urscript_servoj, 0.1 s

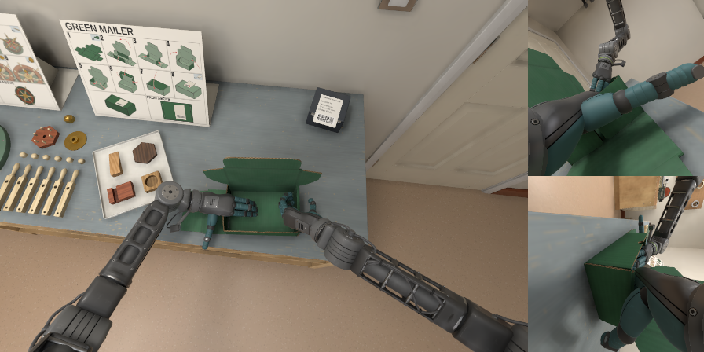R joints 4 44 -55 112 -6 -25 -31, 427 -97 860, 80 -8 -59, 2 99 -11, 42, tips 14 3 123, 21 57 125, 4 63 124, -12 63 122. L joints 7 22 -26 76 93 -69 -101, 402 82 805, 0 -47 -88, 7 88 -47, 90, tips 122 -2 32, 17 -106 124, 5 -108 125, -12 -102 121. Torso joints 639. Base. Head 0 69. Camera 217 0 1617, 36 0 -93, 0 -100 0
servoj([0.0669, 0.7636, -0.9544, 1.9520, -0.1029, -0.4337, -0.5457]) # right
rq_move(144) # right
set_thumb([0.014, 0.003, 0.123]) # right
set_index([0.021, 0.057, 0.125]) # right
set_middle([0.004, 0.063, 0.124]) # right
set_ring([-0.012, 0.063, 0.122]) # right
servoj([0.1211, 0.3849, -0.4570, 1.3277, 1.6194, -1.2021, -1.7550]) # left
rq_move(17) # left
set_thumb([0.122, -0.002, 0.032]) # left
set_index([0.017, -0.106, 0.124]) # left
set_middle([0.005, -0.108, 0.125]) # left
set_ring([-0.012, -0.102, 0.121]) # left
set_torso([0.639])
set_base([0.000, 0.000, 0.0000])
set_head([-0.0009, 1.1997])

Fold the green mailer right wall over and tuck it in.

servoj([0.0591, 0.7663, -0.9505, 1.9588, -0.1100, -0.4347, -0.5447]) # right
rq_move(152) # right
set_thumb([0.014, 0.004, 0.123]) # right
set_index([0.021, 0.051, 0.123]) # right
set_middle([0.004, 0.062, 0.125]) # right
servoj([0.1146, 0.3848, -0.4546, 1.3350, 1.6156, -1.2012, -1.7529]) # left
rq_move(29) # left
set_thumb([0.122, -0.001, 0.031]) # left
set_index([0.017, -0.102, 0.125]) # left
set_middle([0.006, -0.102, 0.126]) # left
set_ring([-0.013, -0.102, 0.121]) # left
set_torso([0.638])
set_base([0.000, 0.000, 0.0001])
set_head([0.0019, 1.1991])
